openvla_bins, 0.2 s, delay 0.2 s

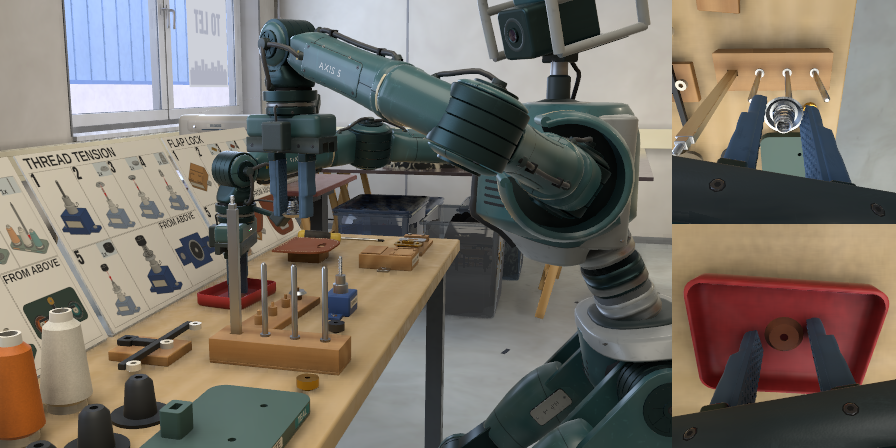R -170 114 1318, 0 98 17, -13 17 -98, 37. L -56 -22 997, 2 98 18, 87 7 -49, 29. Base. Camera 358, -1 -98 -17

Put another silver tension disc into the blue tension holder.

132 109 123 128 128 128 93 128 128 128 128 128 128 0 128 128 128
